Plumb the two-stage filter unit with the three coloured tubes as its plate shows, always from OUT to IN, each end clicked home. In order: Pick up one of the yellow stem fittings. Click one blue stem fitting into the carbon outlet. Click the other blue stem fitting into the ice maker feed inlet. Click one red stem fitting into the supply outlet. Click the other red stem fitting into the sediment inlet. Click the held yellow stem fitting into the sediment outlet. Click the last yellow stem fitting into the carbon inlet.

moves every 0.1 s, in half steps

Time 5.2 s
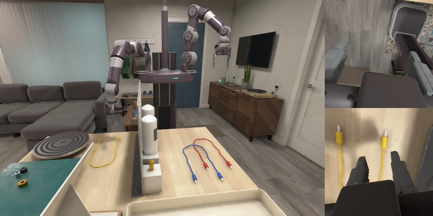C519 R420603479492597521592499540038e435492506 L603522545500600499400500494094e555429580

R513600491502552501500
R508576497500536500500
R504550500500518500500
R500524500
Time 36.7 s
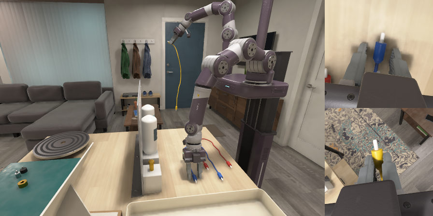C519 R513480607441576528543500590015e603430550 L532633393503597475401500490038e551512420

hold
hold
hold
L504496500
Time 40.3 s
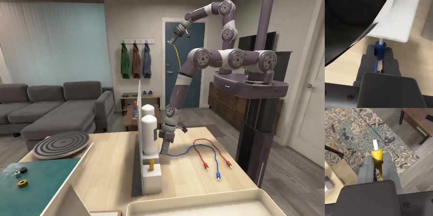C519 R513479607441575528543500590015e603430550 L496622424480597485488513598016e538504440

L479498497499500502500
L469496495
L461496493
L455496493500500504500
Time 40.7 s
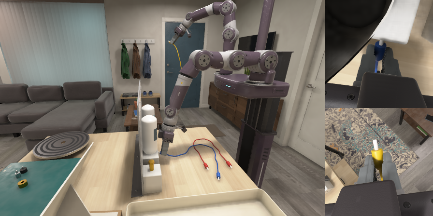C519 R514479607440575528543501590015e603430550 L496623424482597486488512598016e538507440

L452494494
L452492494499502513500
L453490492496502518500
L457488494498502519500
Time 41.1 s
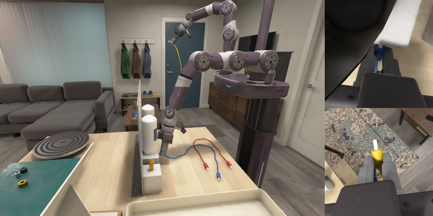C519 R514479607440575528543501590015e603430550 L495624424480597485488513598016e538508440

L467486496500500511500
L477486498501500503500
L478486499
hold
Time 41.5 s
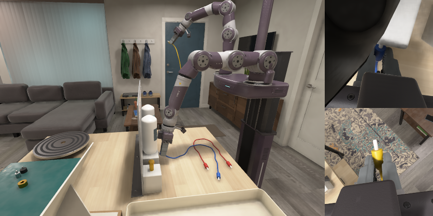C519 R513479607441575528543500590015e603430550 L495624424481597485488512598016e538507440

hold
hold
hold
hold
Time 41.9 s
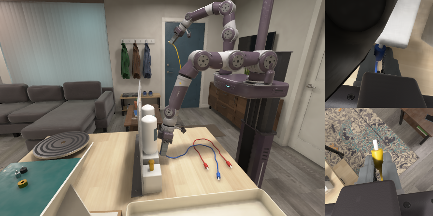C519 R513479607440575528543500590015e603430550 L495623424481597485488513598016e538507440

hold
hold
hold
hold
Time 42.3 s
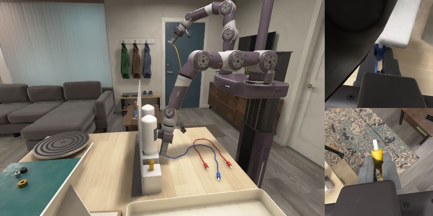C519 R513479607441575528543500590015e603430550 L495623424481597485488513598016e538507440

hold
hold
hold
hold
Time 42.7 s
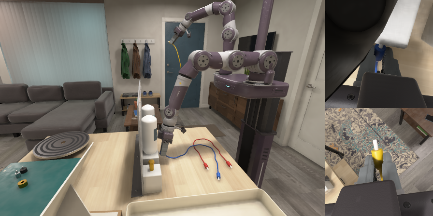C519 R513479607441575528543500590015e603430550 L495623424481597485488512598016e538507440

hold
hold
hold
hold
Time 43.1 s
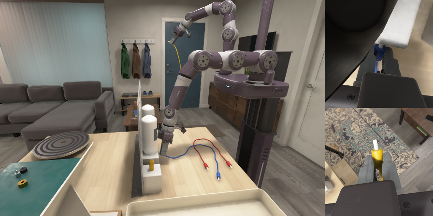C519 R513479607441575528543500590015e603430550 L495623424481597485488512598016e538507440

hold
hold
L500494500501502503500
L521500503502500501500
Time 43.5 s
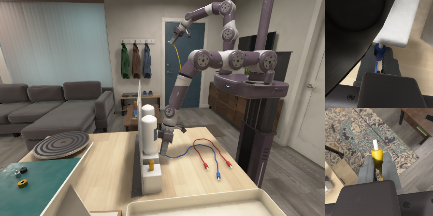C519 R513479607441575528543500590015e603430550 L495623424480597486488512599016e538506440

L538506504504500500500
L546506505508500501500
L550508507510500502500
L550514507511500505500
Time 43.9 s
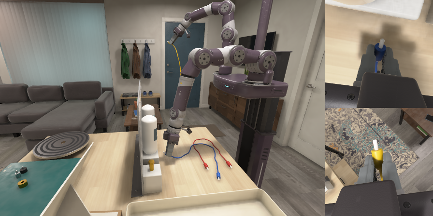C519 R513480607441576528543500590015e603430550 L503625425480597491488507599016e539504438

L545522507511500505500
L545528507511500505500
L535528505e530530492
L522518501504500502500e520522496
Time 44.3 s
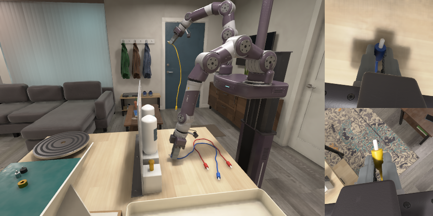C519 R513480607441576528543500590015e603430550 L510630426476597497488500599016e547509436

L513510501e507510499
L508504501501500498500e504506500
hold
hold
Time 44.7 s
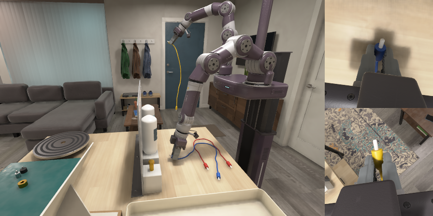C519 R513480607441576528543500590015e603431550 L510630426476597497488500599016e548510436

hold
L509506500500500500523
L511510500501500498500
L508514501
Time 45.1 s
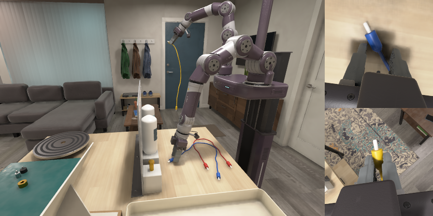C519 R513480607441576528543500590015e603431550 L511632426476597497488500599039e549511435

L503512499
L503508499
hold
hold
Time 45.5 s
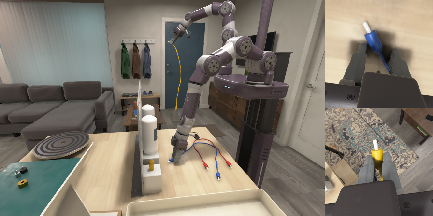C519 R513480607441576528543500590015e603431550 L511633426476597497488500599038e548512435

hold
hold
hold
hold
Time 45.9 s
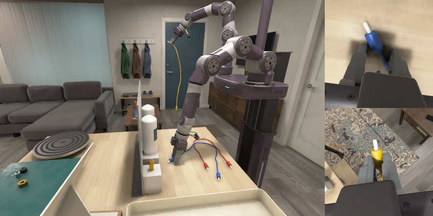C519 R513480607441576528543500590015e603431550 L511633426476597497488500599038e548512436

hold
hold
L499504497500482500500
L494504493500464500500
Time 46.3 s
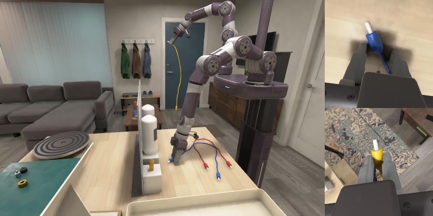C519 R513480607441576528543500590015e603431550 L511633426477597495479500598038e548512436

L493504492500456500500
L492504494500454500500
L492504494499454502500
L492504494499456502500
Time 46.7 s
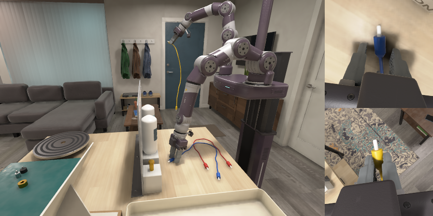C519 R513479607441575528543500590015e603431550 L510633425480597488449501586039e546512438

L490506493499460502500
L490506493499466502500
L492506494499480502500
hold
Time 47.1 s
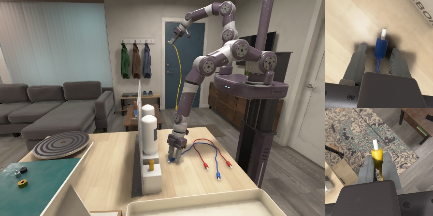C519 R513480607441575528543500590015e603431550 L509633425483597484433500575038e545513440

hold
hold
hold
hold
L495502496496500505500
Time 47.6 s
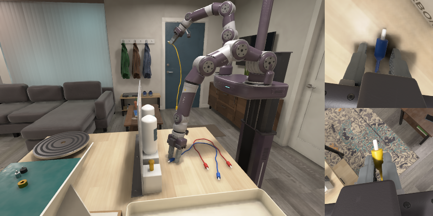C519 R513480607441575528543500590015e603431550 L509633425483597484433500574039e545513440

L495500496491500509500
L497502497494500508500
hold
hold
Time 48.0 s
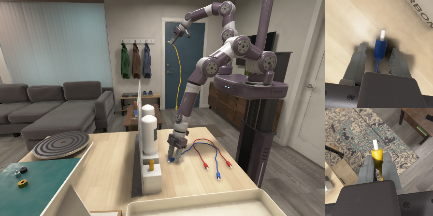C519 R513480607441575528543500590015e603431550 L509633425479596481433500574039e549515442

hold
hold
L501504498500500500462
hold
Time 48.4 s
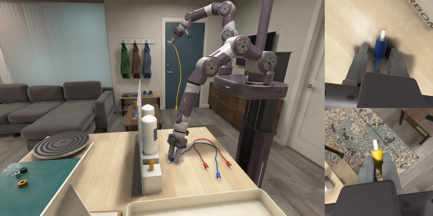C519 R513480607441576528543500590015e603431550 L509633424479596481433500574019e549515442

hold
hold
hold
L500496500500506500500
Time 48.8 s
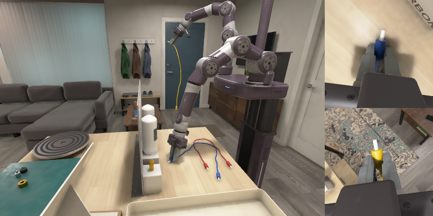C519 R513479607441575528543500590015e603431550 L509633424479596481433501574016e549514442

L500486500499516497500
L500472500498528495500
L500464500497538492500
L496464500495544491500
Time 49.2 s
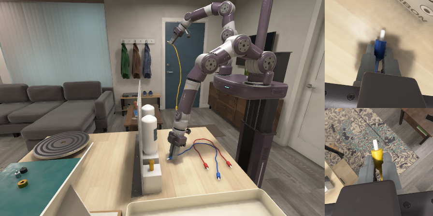C519 R513480607441576528543500590015e603431550 L508628424479596483448504585016e548509441

L488466501495544491500
L479476502493544492500
L473484501493544492500
L473492501494534495500
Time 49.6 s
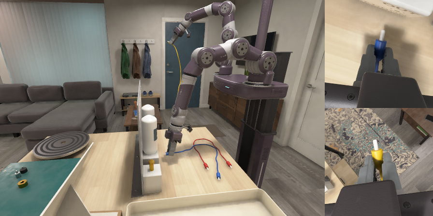C519 R513480607441575528543500590015e603431550 L504623425480597485478511597016e542503440

L478496501496520498500
L487496499
L496496498500502500500
hold
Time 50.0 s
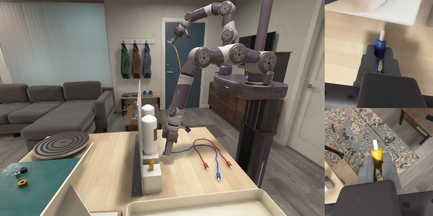C519 R513480607441576528543500590015e603431550 L501623425480597485487513598016e540503440

hold
hold
hold
hold
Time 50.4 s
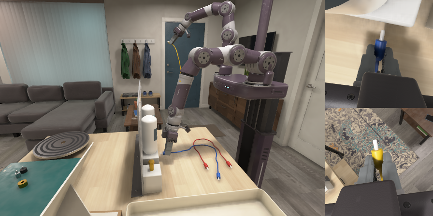C519 R513480607441576528543500590015e603431550 L501623425480597485487512598016e539503440

hold
hold
L497496501500502500500
L493494501
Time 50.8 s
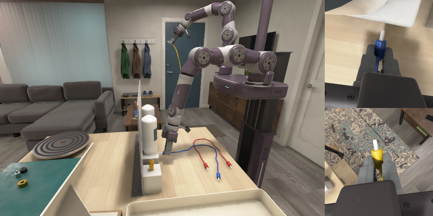C519 R513480607441576528543500590015e603431550 L500622425480597485488512598016e539503440

L493496501
L494498499
L496498500
hold
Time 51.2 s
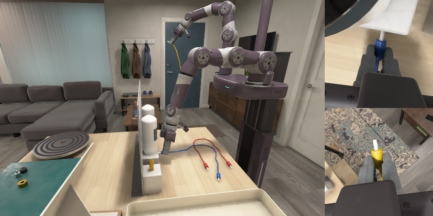C519 R513480607441576528543500590015e603431550 L498622425481597485488512599016e539503440

hold
L503498499
hold
L495498498
L485498495
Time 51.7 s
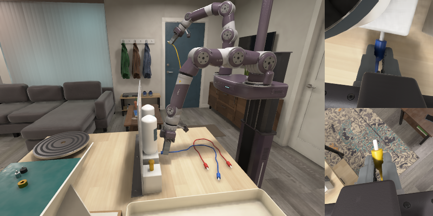C519 R513480607441576528543500590015e603431550 L498622425480597485488512599016e539504440

L478498495501498503500
L474498495
L470498493499500502500
L472498494
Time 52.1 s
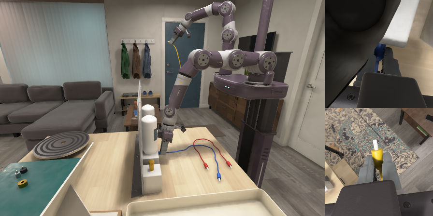C519 R513479607441575528543500590015e603431550 L495622424482597486488512599016e538506440

L470498493
L470498493499500508500
L476500494499500513500
L478500495498500514500
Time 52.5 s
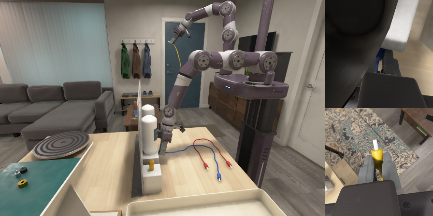C519 R514479607440575528543500590015e603431550 L494622424480597485487512598016e538507440

L486498496501500507500
L496496498503500499500
L499496497
L499496497498500499500
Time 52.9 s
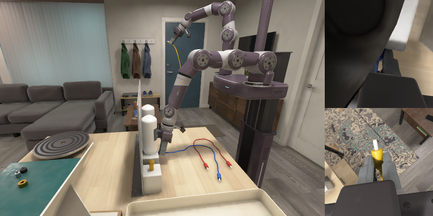C519 R512480607441576528543500590015e603431550 L494622424480597486488511599016e538506440

hold
hold
hold
hold
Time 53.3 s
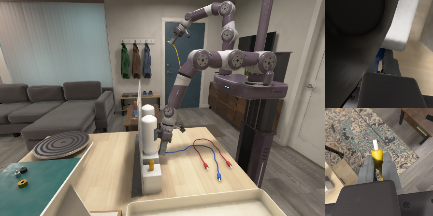C519 R513480607441576528543500590015e603431550 L494622424480597485488512598016e538506440

hold
hold
hold
hold
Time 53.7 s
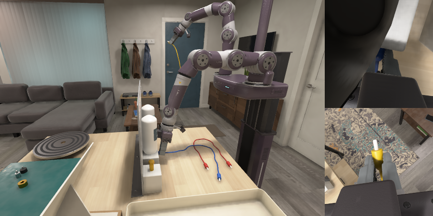C519 R513480607441576528543500590015e603431550 L494622424480597486488512598016e538506440

hold
hold
hold
L503498499
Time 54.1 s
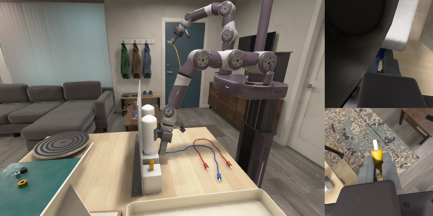C519 R513480607441576528543500590015e603431550 L494622424480597486488512598016e538506440

L505498498
L507498499
hold
hold
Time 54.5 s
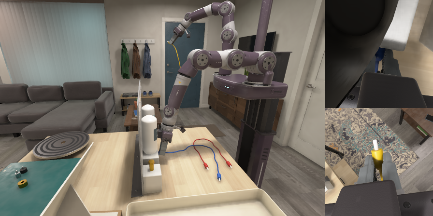C519 R512480607441576528543500590015e603431550 L494622424479597485488512598016e538505440

L507496499500500500523
hold
L504496500
hold
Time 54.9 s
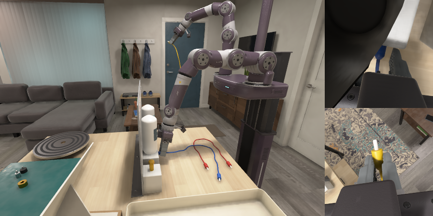C519 R513479607441575528543500590015e603431550 L494622424479597485488512598039e539505440

L504498502501500498500
L512486503502498496500
L527472503502494495500
L559460496505482489500
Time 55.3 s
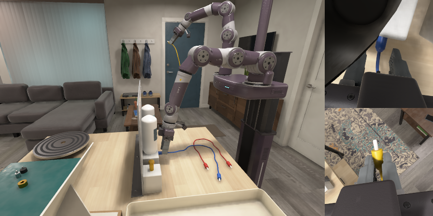C519 R513480607441576528543500590015e603431550 L498618425483598486485511598039e539502440

L587456487510468483500
L600462477514456478500
L601476471518452480500
L594486466515450491500
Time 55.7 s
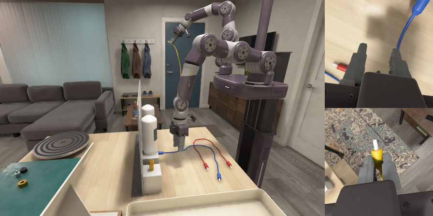C519 R513480607441576528543500590015e603431550 L518612420498600494457504590039e542491433

L590490462511448505500
L582490460506448516500
L576492464503448523500
L573496465503448523500
